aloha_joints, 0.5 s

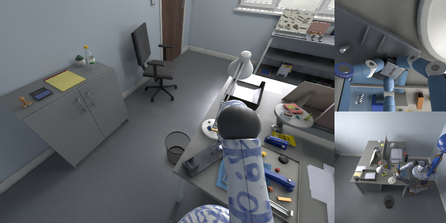R joints -39 49 -28 94 23 45 32, 536 146 36, 0 -9 -100, 87 -49 4, 27, tips 0 -20 144, 21 7 144, -21 9 146. Torso joints 478. Base. Head 31 46. Camera 9 193 764, 59 36 -72, 52 -85 0
[-0.686, 0.860, -0.493, 1.636, 0.405, 0.783, 0.558, 0.19, 0.000, -0.020, 0.144, 0.021, 0.007, 0.144, -0.021, 0.009, 0.146, 0.478, 0.000, 0.000, 0.000, 0.550, 0.799]

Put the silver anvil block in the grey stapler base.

[-0.687, 0.862, -0.494, 1.633, 0.403, 0.789, 0.561, 0.24, 0.000, -0.022, 0.144, 0.025, 0.011, 0.145, -0.023, 0.011, 0.146, 0.478, 0.000, 0.000, 0.000, 0.549, 0.799]
